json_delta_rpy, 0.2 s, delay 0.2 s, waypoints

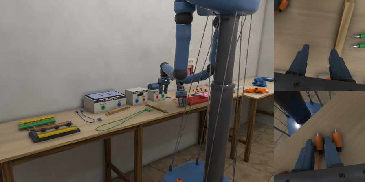R 276 -58 818, -47 33 -82, 57 82 0, 24. L 372 85 932, 0 3 -100, 7 100 3, 43. Base. Camera -926 1380 1371, 77 -60 -23, -61 -79 1

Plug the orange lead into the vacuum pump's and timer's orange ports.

{"right": {"position": {"x": -0.5, "y": 0.5, "z": -2.2}, "rotation": {"roll": -0.1, "pitch": 0.0, "yaw": -0.1}, "grip": 0.00}, "left": {"position": {"x": 0.2, "y": 0.6, "z": -0.6}, "rotation": {"roll": -0.1, "pitch": 0.0, "yaw": 0.2}}, "base": {"forward": 0.2, "left": -0.1, "turn_left": 0.0}}
